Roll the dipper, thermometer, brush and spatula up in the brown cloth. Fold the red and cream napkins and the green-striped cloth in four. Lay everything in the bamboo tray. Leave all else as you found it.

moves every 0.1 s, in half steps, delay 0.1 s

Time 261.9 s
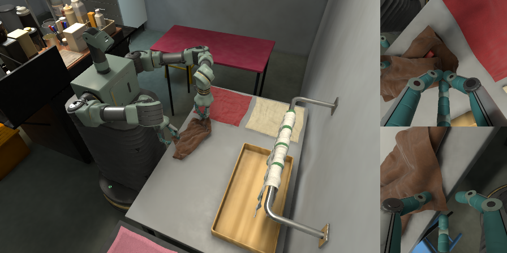C546 R478742466552582476425557534046t500469647i527515646m473515647e465655425 L520716482500600500559500581000t500507649i508496649m492496650e518672551

R497502500
hold
R499502499
R496502499
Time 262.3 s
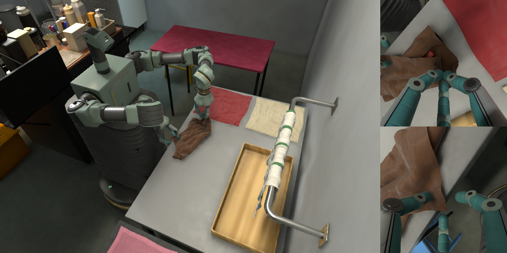C546 R478742466552582476425557534046t500469647i527515646m473515647e465656425 L520716482500600500559500581000t500507649i508496649m492496650e518672551

R493502499
R489502497
R487502496t500501500
R487500496
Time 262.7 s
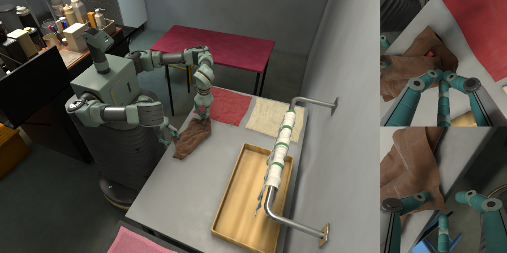C546 R478743466552582476426557534047t500467647i527515646m473515647e465656425 L520716482500600500559500581000t500507649i508496649m492496650e518672551

R487500496t500503499
R487500496
R486500495t500504499
R486500495
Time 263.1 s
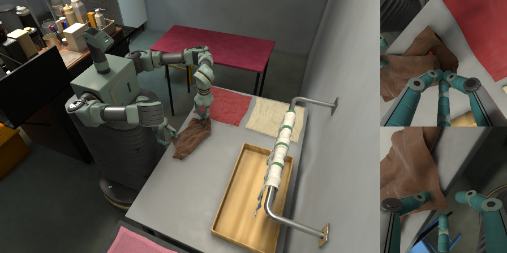C546 R476743466552582476426558534046t500468647i527515646m473515647e465656426 L520716482500600500559500581000t500507649i508496649m492496650e518672551

R486500495
R487500496
R490502496t500504499
hold
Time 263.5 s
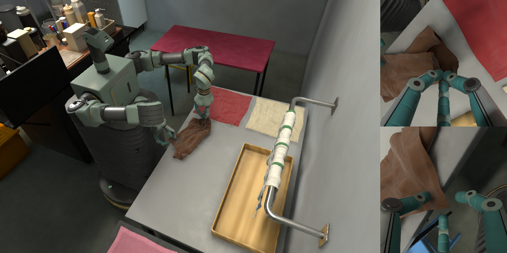C546 R474743465552582476426558534046t500468647i527515646m473515647e465656426 L520716482500600500559500581000t500507649i508496649m492496650e518672551

hold
Rt500504500
Rt500505500
hold
R496502499t500505499
Rt500503499i498499500m502499500
R497500497t500506499i496498499m505497499
R500498497t500508498i493496498m508496498
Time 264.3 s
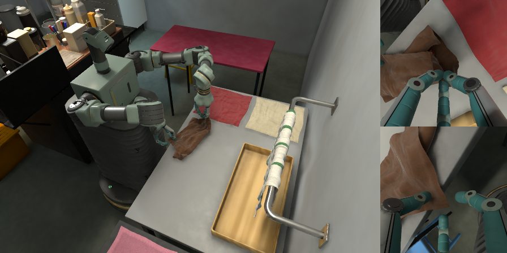C546 R474743465553582476426558534045t500468647i526515646m474515647e465656426 L520716482500600500559500581000t500507649i508496649m492496650e518672551

R501496496
R503496494t500508498i495497498m505497498
R504494496t500507498i496498499m503498499
R504494496
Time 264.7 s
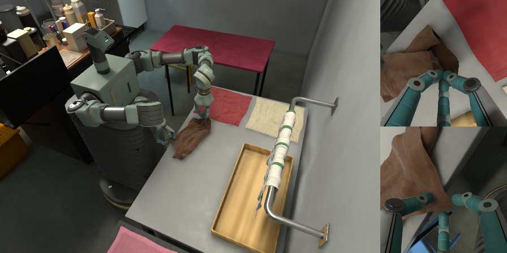C546 R475742464552582476426558534031t500473646i520511644m481511644e465656425 L520716482500600500559500581000t500507649i508496649m492496650e518672551

R504494496t500505499i498499500m502499500
R504494496i498499500
R506494497t500504499i497498499m503498499
R506494497t500505499i496498499m504497499
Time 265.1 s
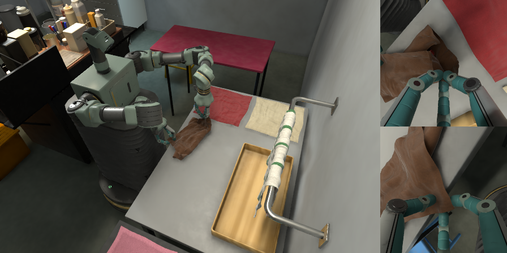C546 R475741464552582476425557534025t500478645i517510644m483510644e464655423 L520716482500600500559500581000t500507649i508496649m492496650e518672551

R506492497t500505499i495497498m505497498
R504492496t500505499i495497498m505497498
R503492497t500506499i494497498m506497498
R503494497t500506498i494497498m506497498
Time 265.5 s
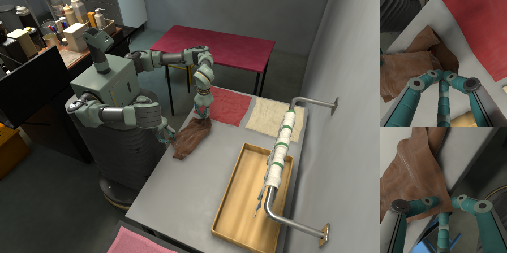C546 R477741463552582476425557534013t500483644i512507642m488507642e464655422 L520716482500600500559500581000t500507649i508496649m492496650e518672551

Ri495497498m505497498
Rt500504499i496497499m505497499
Ri497497499
Rt500503500i497497499
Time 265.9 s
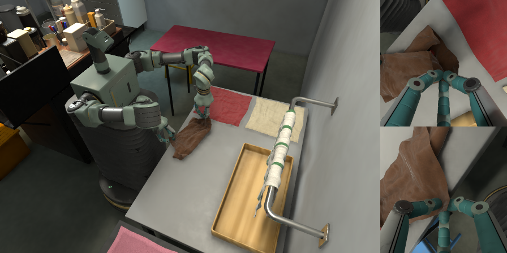C546 R477740463552582476425557534003t500489642i507505641m493505642e463654421 L520716482500600500559500581000t500507649i508496649m492496650e518672551

Rt500503500i496497499m504496498
Rt500504499
Ri496496498m505496497
Rt500504499i496496498
Rm505495497
Rt500505498
Rt500505498i495495497m505495497
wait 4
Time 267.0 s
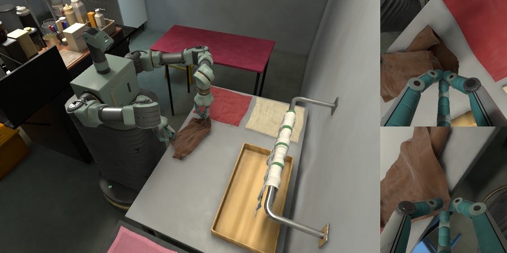C546 R477740463552582476425557534001t500490644i506505642m494505642e463654421 L520716482500600500559500581000t500507649i508496649m492496650e518672551

R496500499
R492502500
R489502500m506495497
R489502500
R490500502t500506498
R490500502
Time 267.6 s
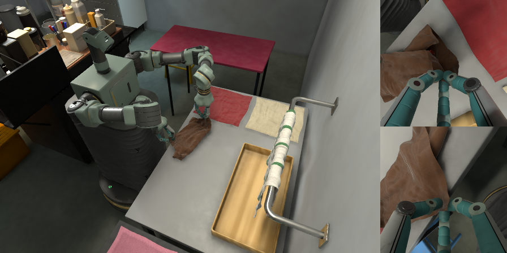C546 R476740463552582476426558534001t500489644i506504642m494505643e463654422 L520716482500600500559500581000t500507649i508496649m492496650e518672551

Ri494496497
Rm506495496
R494500500t500507497
R497498500
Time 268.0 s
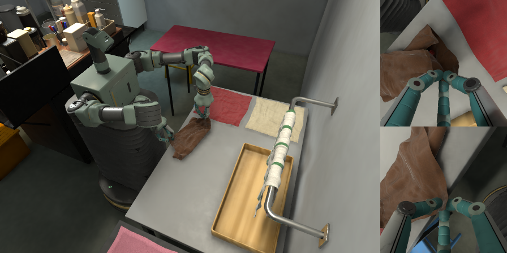C546 R475740463552582476426558534000t500489645i506504643m495504643e463654422 L520716482500600500559500581000t500507649i508496649m492496650e518672551

Rt500508497
R497496500
Ri493496496m507495496
R497496500
R497496500t500508496
R497494500m508494495
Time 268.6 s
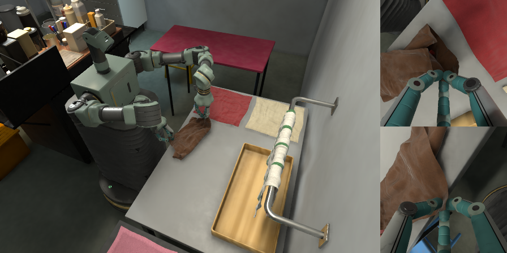C546 R475739463552582476425557534000t500490645i506504643m494505644e463654422 L520716482500600500559500581000t500507649i508496649m492496650e518672551

R497494500
R497492500
R499492501
R499492501
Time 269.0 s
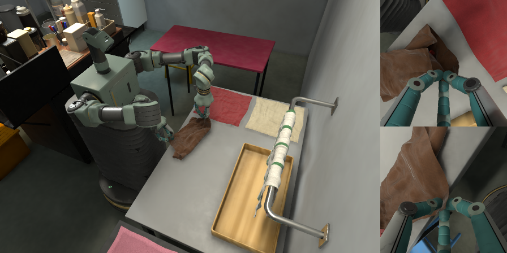C546 R475739464552582476425557534000t500490645i506504643m494505644e463653422 L520716482500600500559500581000t500507649i508496649m492496650e518672551

hold
hold
R499496499
hold
hold
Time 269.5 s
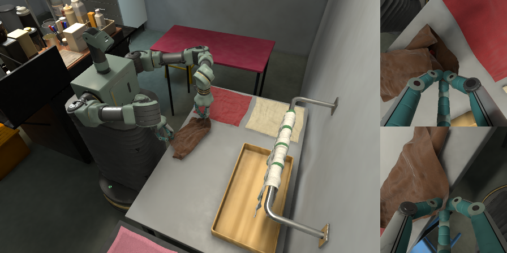C546 R475738464552582476425557534000t500490645i506504643m494505644e463653422 L520716482500600500559500581000t500507649i508496649m492496650e518672551

hold
R499492499 L497496503
R498486496500500503500 L496494504
R498478493 L495492509
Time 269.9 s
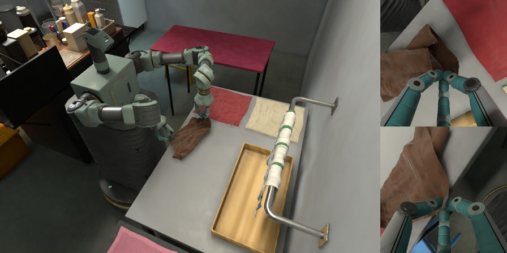C546 R475738463552582476425557534000t500490645i506504643m494505644e463652422 L520716482500600500559500581000t500507649i508496649m492496650e518672551

R498470487502500504500 L495490511
R500462483503500506500 L498488514
R499456477503500506500 L502486516
R499454472504500507500 L506484514
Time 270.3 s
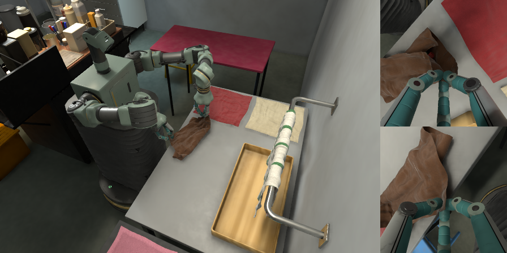C546 R475733462550584477424555534000t500490645i506503643m495505643e460650418 L519715484500600500559500581000t500507649i508496649m492496650e518671552

R499456469504500507500 L510484512
R503458467504500507500 L514486511
R509458464504500507500 L519488509
R513460463504500507500e445478442 L520492508
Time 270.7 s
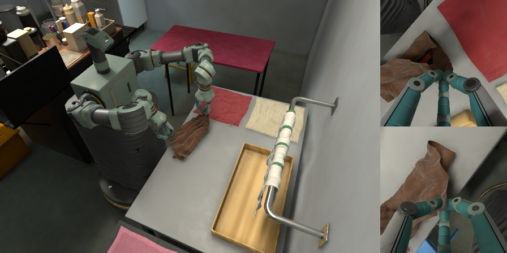C546 R476727457546586479422551536000t500490645i506503643m495505643e453645408 L521713486500600500559500581000t500507649i508496649m492496650e518669554

R517462461504500507500 L520494505
R520464458504500507500 L518498504
R522468457503500508500 L520500502
R524470457503500508500 L521502501
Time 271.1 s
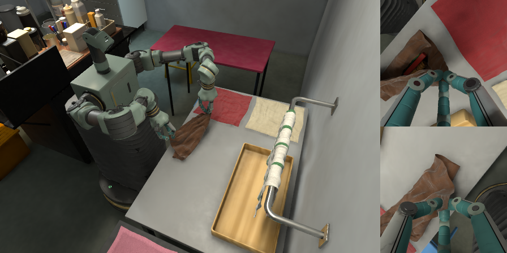C546 R479721451543588481420547537000t500490645i506503643m495505643e444642400 L525712487500600500559500581000t500507649i508496649m492496650e518668555

R526476458503500508500 L523502499
R527480460504500510500 L521502498
R529484461506500511500 L521502498
R530486460506500511500 L520504497
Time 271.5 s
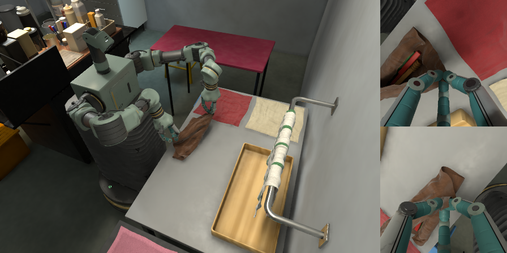C546 R483718444538591483417542538000t500490645i506504643m495505643e437641393 L529713487500600500559500581000t500507649i508496650m492496650e518668555

R533488460506500511500 L520506497m521512486
R533490460505502513500 L520508497
R536490459505502513500 L518510498
R537492461505502513500 L518512498
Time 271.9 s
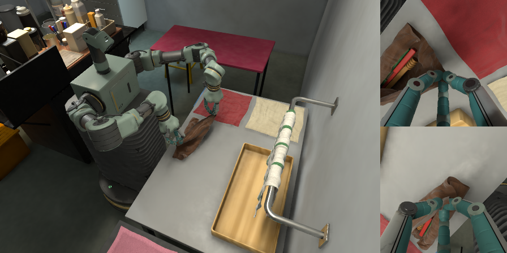C546 R489716438532594486415535539000t500490645i506504643m494504644e434643389 L532715486500600500559500581000t500506649i508495650m492495650e518669554

R537494461505500513500 L518514498
R537498464505500513500 L518514498
R537502466505500513500 L518516498
R539508468505502513500 L516516498
